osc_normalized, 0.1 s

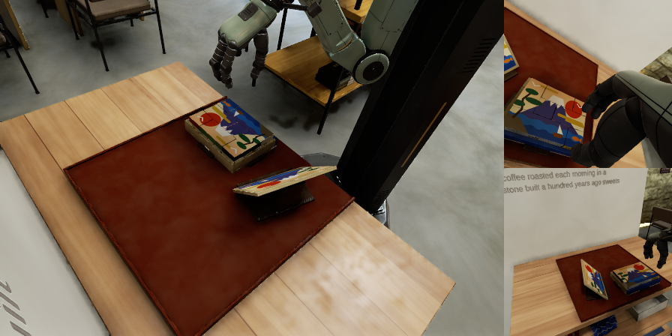R 463 31 155, 1 1 -100, 97 25 1, 57, tips 19 18 149, 31 94 150, 8 94 150, -13 49 78. Base. Camera 667 674 591, -26 -61 -75, -96 28 10

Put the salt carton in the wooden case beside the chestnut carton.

[0.012, -0.050, 0.021, 0.000, 0.005, -0.046, 0.01, 0.000, 0.000, 0.000, 0.000, 0.000, 0.000, 0.000, 0.000, 0.000, 0.000, 0.000, 0.000, 0.000, 0.000, 0.000]
